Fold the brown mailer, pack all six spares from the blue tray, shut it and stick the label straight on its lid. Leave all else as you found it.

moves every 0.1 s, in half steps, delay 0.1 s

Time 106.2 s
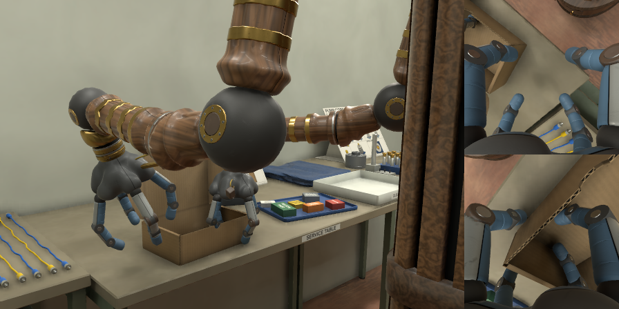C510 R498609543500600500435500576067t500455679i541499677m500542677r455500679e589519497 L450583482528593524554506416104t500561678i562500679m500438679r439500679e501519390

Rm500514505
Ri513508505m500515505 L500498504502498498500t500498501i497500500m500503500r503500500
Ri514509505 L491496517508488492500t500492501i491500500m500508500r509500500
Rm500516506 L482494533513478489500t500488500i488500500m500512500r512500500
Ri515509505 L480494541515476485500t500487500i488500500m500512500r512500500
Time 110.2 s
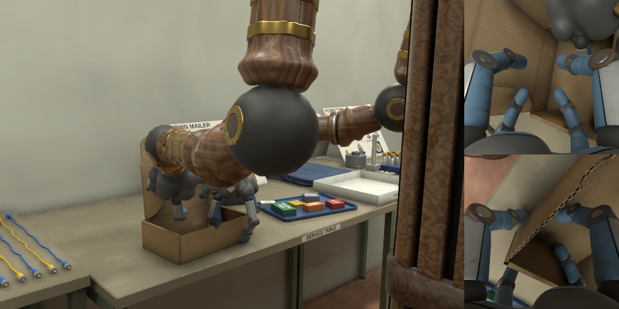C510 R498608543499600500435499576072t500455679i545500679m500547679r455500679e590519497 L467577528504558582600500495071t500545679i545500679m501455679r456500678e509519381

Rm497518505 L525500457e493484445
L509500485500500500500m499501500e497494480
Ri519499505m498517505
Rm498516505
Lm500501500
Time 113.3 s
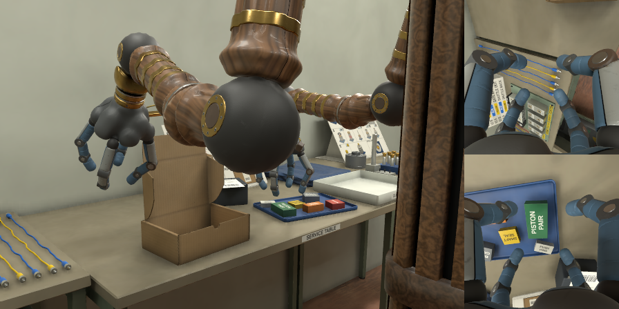C510 R538591600500600498409501541105t500438679i563500679m500563679r437500679e592517511 L431553491466587537594535506070t500545679i545500679m500456679r456500678e503517375

hold
L502498496500500500500
R500500498
hold
Rt500502500i498500500m500498500r502500500
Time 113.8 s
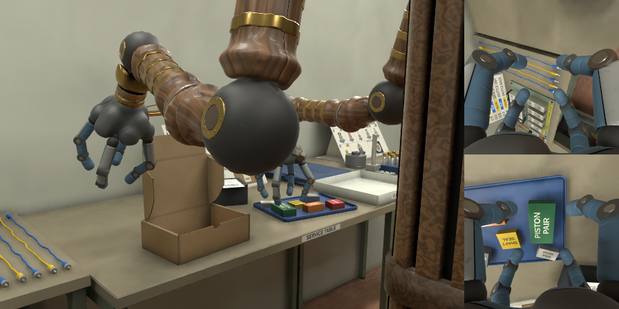C510 R539597602500600499408501540105t500438679i563500679m500563679r437500679e591517512 L430553490465587536593535506070t500545679i545500679m500456679r456500678e503517376

R502514500t500507500i492500500m500493500r508500500
R502532500t500512500i488500500m500488500r512500500
R502540500t500512500i487500500m500488500r513500500
R500534500t500512500i487500500m500488500r513500500
R502520498t500511500i488500500m500488500r512500500
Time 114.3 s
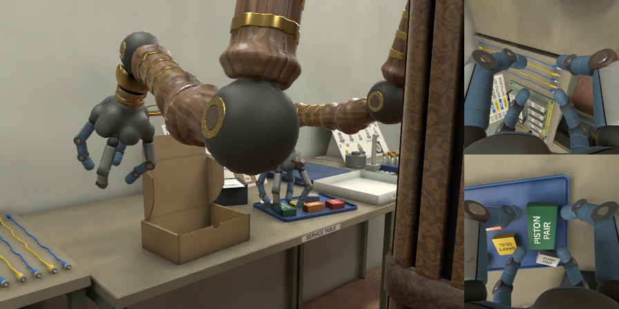C510 R539604602500600499408501540084t500449679i552500679m500552679r448500679e591517514 L430553490465587536593535506070t500545679i545500679m500456679r456500678e503517376

R502506498t500503499i495500498m500496499r504500498
R502502498t500509496i485499494m500486495r514500494
R502504498t500518492i472499487m499473488r527501488
R502504498t500524489i465498483m499466484r534501484
Rt500522490m497470486r531503486
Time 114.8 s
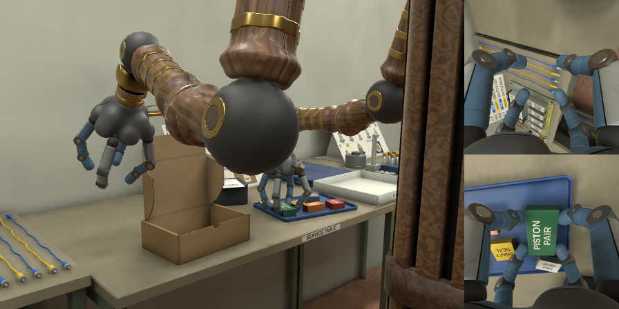C510 R539607602500600499408501540066t500457678i543502678m502543677r458498677e590516514 L430553490465587536593535506070t500545679i545500679m500456679r456500678e503517376

R500502498t500521491i469493486m495472487r528506487
Rr527507487
Ri469491485m494472487r527508487
hold
Ri469490485m493472487r527509487
Ri469489485
hold
R500498500i469487485m492472487r527510487
R500474500
R500440500i469486485m491472487r527512487
R502420498
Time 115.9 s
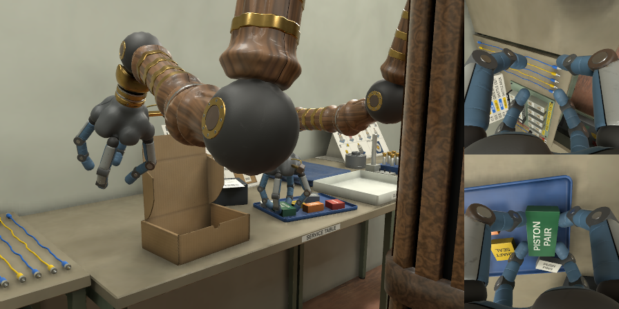C510 R539605602500600500408501540062t500459677i541504677m503540676r461496676e590517514 L430553491465587536593535506070t500545679i545500679m500456679r456500678e503517376

R502418496 L502498498
R502444498500500500500i469484485m490472487r527513487
hold
hold
R500498500i469483484m489472487r527514487
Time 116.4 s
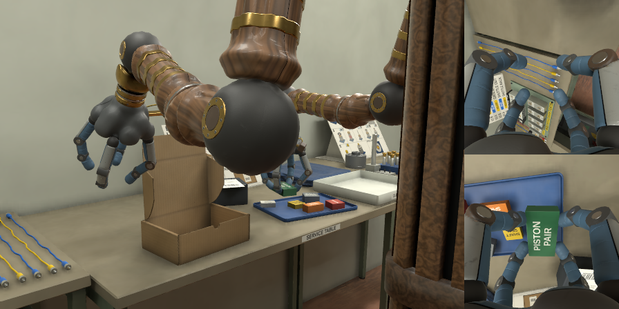C510 R539590602500600500408500540062t500458677i541503677m504541676r461497676e592517512 L430553490465587536593535506070t500545679i545500679m500456679r456500678e503517376

hold
R502494498i469481484m488473487r527515487
hold
R502496500
Rt501521491i469480484m487473487r527516487
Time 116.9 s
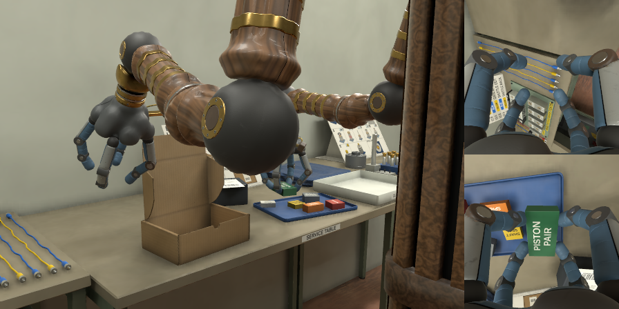C510 R539589602500600500408500540063t500458677i541503677m504541676r461497677e592517512 L430553491465587536593535506070t500545679i545500679m500456679r456500678e503517376

hold
hold
R481490445500490500500t501521491m486473487r527517486
R460484393500480500500
R452486371500476500500
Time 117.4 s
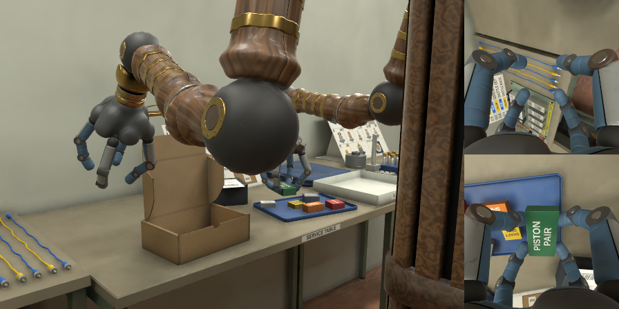C510 R537589598500600500407500537063t500458677i541503677m504541676r461497677e592518510 L430553491465587536593535506070t500545679i545500679m500456679r456500678e503517376

R450486371500474500500t501521491m485473487r527518486
R450486373500474500500
R449486377498476500500
R439490384498480502500t501521491m484472487r527519486
R424494391498484502500
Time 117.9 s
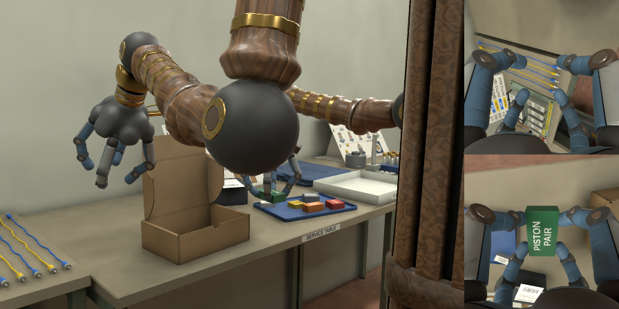C510 R523585564501600501401501515063t500458677i541503677m503541676r461497677e600521493 L430553490465587536593535506070t500545679i545500679m500456679r456500678e503517376

R414496397498488500500
R408498402498490500500t501521491m483472486r527520486
R403498408498492502500
R403498414498492502500
R403498442
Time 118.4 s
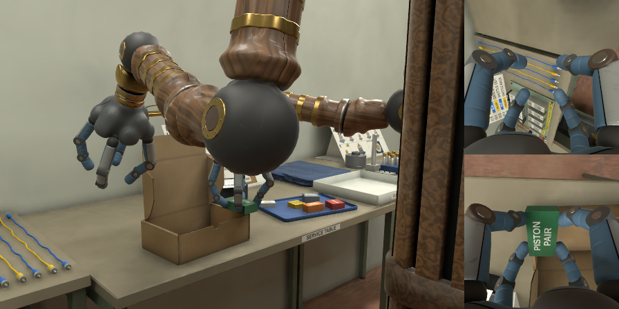C510 R499585537501600501400501504063t500458677i541503677m503541677r461498677e594521493 L430553491465587536593535506070t500545679i545500679m500456679r456500678e503517377

R404500472t501521491i469479484m482472486
R404504492498498502500t501521491m481472486
R410512501t501521491
R434540504t501521491
R462568504t501521491m480472486
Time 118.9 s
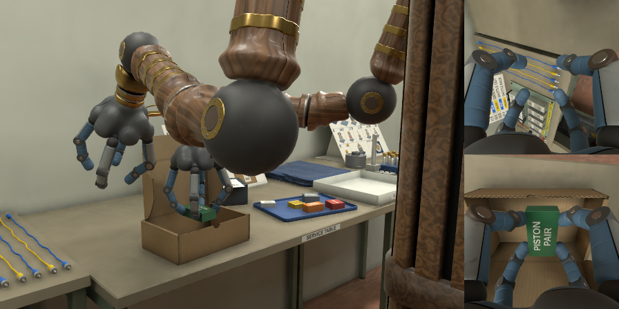C510 R473587528501600500400501501063t500458677i541503677m503541677r461498677e573515502 L430553491465587536593535506070t500545679i545500679m500456679r456500678e503517376

R486574501t501521491
R498564502t501521491
R504550502t501521490
R506536502t501521490m479472485
R504518502t501521490
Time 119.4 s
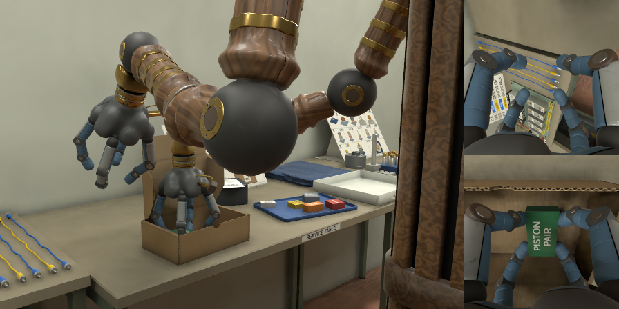C510 R467605529501600500400501501063t500458677i541503677m503541677r461497677e566511505 L430553490465587536593535506070t500545679i545500679m500456679r456500678e503517376

Rt502521490r528520485
Rt502521490
Rt502521490
R504502500t501516493i474487488m487476489r523512489
Rt500506498i492496497m496492497r508504497
Rt500499500i501500500m500501500r499500500
Rt500499500
Rt500498500i501499500m499502500r498501500
Rt500498500i502498500m498502500r498501500
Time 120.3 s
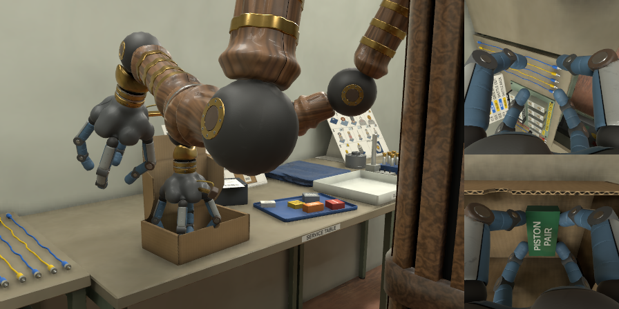C510 R467607529500600500400500501066t500457677i543504677m505543677r459496677e565511505 L430553490465587536593535506070t500545679i545500679m500456679r456500678e503517376

Rt500494501i506498501m498506501r492502501
Rt500492501i508496501m496508501r489503501
Rt500493501i508496501m496508501r491503501
Rt500497501i504498501m498504501r495502501
hold
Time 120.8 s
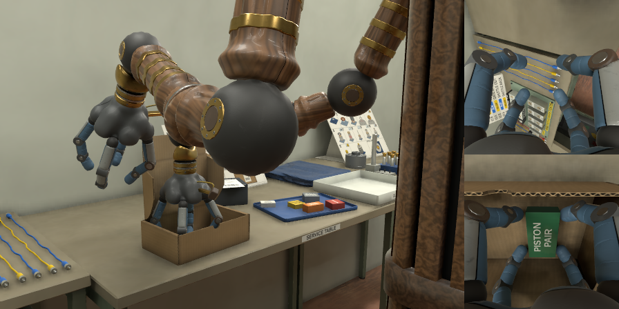C510 R467608529500600500400500501084t500448678i552500678m500551678r449499678e566511505 L430553490465587536593535506070t500545679i545500679m500456679r456500678e503517376

hold
R502492500
R504456498
R510418499
R528406498
R554416497
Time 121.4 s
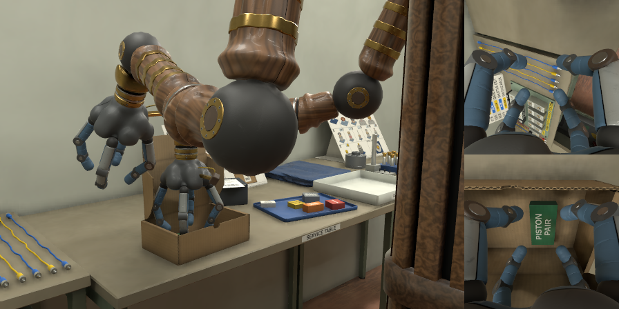C510 R468596529500600500400500501084t500448679i552500679m500552678r448500678e569513504 L430553491465587536593535506070t500545679i545500679m500456679r456500678e503517376

R592448498
R622480503500502498500
R626496530500504498500
R618498563500506498500
R607500585500508498500
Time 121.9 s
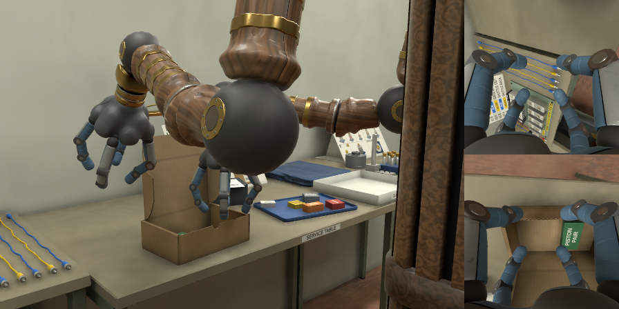C510 R496586533499600500400499503084t500448679i553500679m500552678r448500678e591520495 L430553490465587536593535506070t500545679i545500679m500456679r456500678e503517376

R602502594500508498500
R598500598500508498500
R596500600500506498500
R588500607
R577500613502498498500
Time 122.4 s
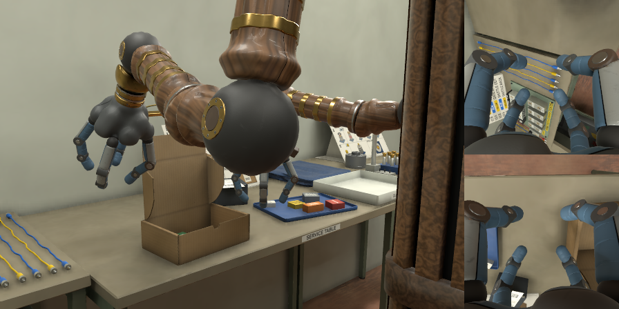C510 R522586559499600499400499509084t500448679i553500679m500552678r448500678e601521491 L430553491465587536593535506070t500545679i545500679m500456679r456500678e503517377

R571500618
R571502618502496498500
R571500618
R569500618502496498500
R569498618502496498500
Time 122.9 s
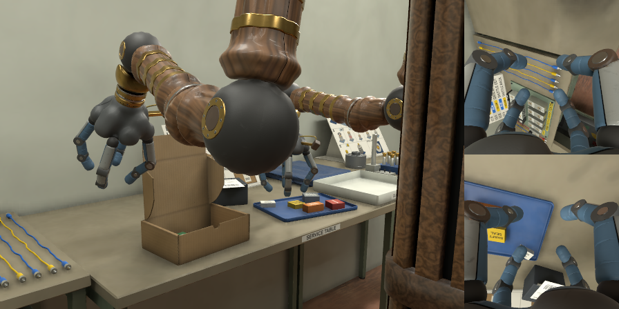C510 R541587592500600499400500506084t500448679i552500679m500552678r448500678e597520502 L430553491465587536593535506070t500545679i545500679m500456679r456500678e503517376

R569498616502496500500
R569498616502496500500
R567500616
R567502618502496498500
R563508610
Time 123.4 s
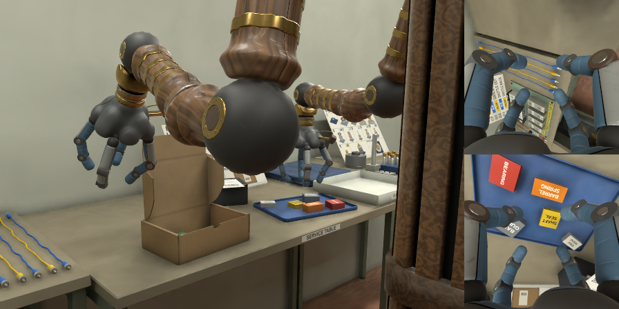C510 R559588624500600499400500501084t500448679i552500679m500552678r448500678e592514523 L430553491465587536593535506070t500545679i545500679m500456679r456500678e503517376

R544536575504498500500
R522558535
R508542508
R500512500
hold
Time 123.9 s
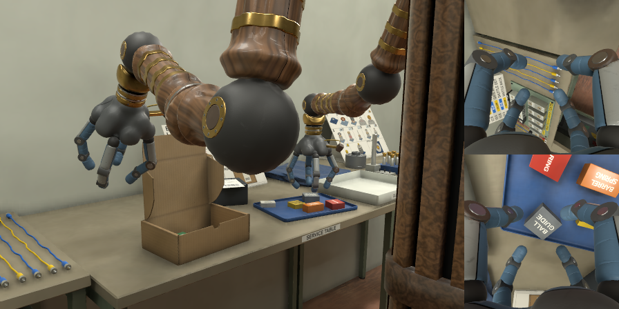C510 R568597638500600499400500500084t500448679i552500679m500552678r448500678e591506539 L430553491465587536593535506070t500545679i545500679m500456679r456500678e503517376

hold
R500498498
hold
R500504498t500505500i494500500m500495500r505500500
R500512498t500511500i489500500m500490500r510500500
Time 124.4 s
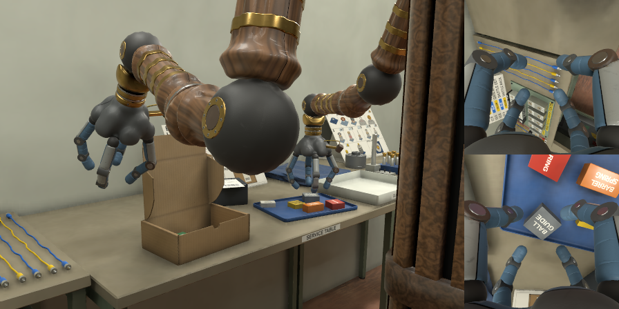C510 R567597638500600500400500500084t500448679i552500679m500552678r448500678e591507538 L430553491465587536593535506070t500545679i545500679m500456679r456500678e503517376

R500518498t500511500i488500500m500489500r511500500
R500522498t500511500i488500500m500489500r511500500
R500524498t500511500i488500500m500489500r511500500
R500528498t500511500i488500500m500489500r511500500
R500522498t500505500i494500500m500494500r510500500
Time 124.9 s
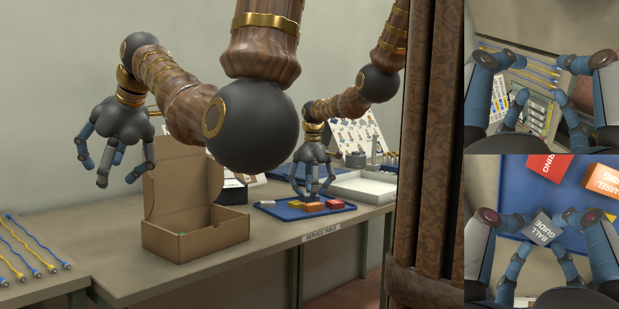C510 R567604638500600500400500500050t500466679i535500679m500536679r464500679e591506540 L430553491465587536593535506070t500545679i545500679m500456679r456500678e503517376

R500512498t500501500i497500499m500499500r501500500
R500510498t500510495i484500492m500485493r512500494
R500510498t500520490i471500484m500472485r525500486
R500508498t500526486i463500478m500464479r534500480
Rm500465480
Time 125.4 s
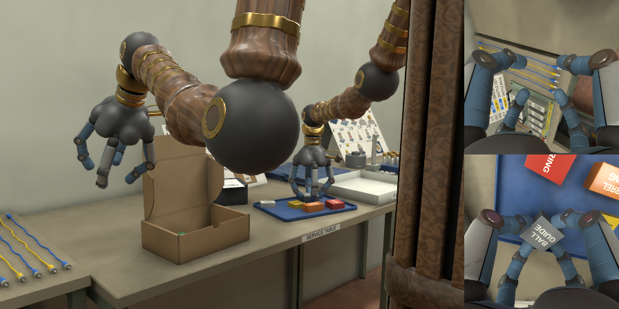C510 R567606638500600500400500500046t500468679i533500679m500534678r467500678e591505541 L430553491465587536593535506070t500545679i545500679m500456679r456500678e503517376

hold
Ri464500480r532500482
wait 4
R500486498
R500454498
R500426498
R502416496
R502434496
